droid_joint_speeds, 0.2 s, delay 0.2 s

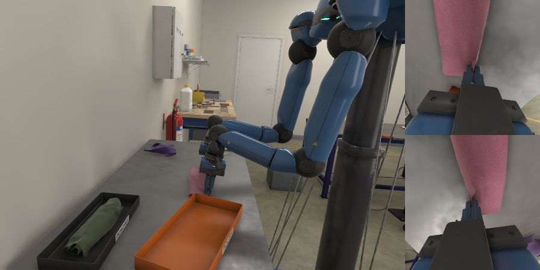R joints -10 1 102 -1 -96 -86, 463 -152 21, 12 1 -99, 99 10 12, 4. L joints -25 3 100 -3 -97 -62, 442 59 21, 11 1 -99, -99 -6 -11, 6. Torso joints 755. Base. Camera 417 973 469, 6 -97 -24, -100 -8 5

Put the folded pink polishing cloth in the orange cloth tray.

[0.01, 0.03, 0.05, 0.01, -0.07, -0.01, 0.98, 0.02, 0.03, 0.04, 0.00, -0.06, -0.02, 0.93, 0.000, 0.000, 0.000, 0.00]
